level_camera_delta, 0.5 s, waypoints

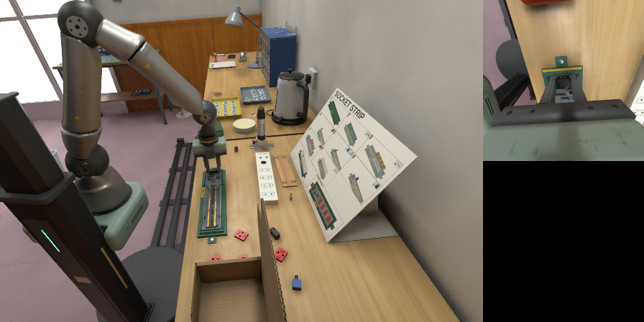R -134 544 714, 0 100 0, 100 0 7, 29. Base. Camera 575, -3 58 81, 100 6 0

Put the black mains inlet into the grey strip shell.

R499501500500500500515 B500500500
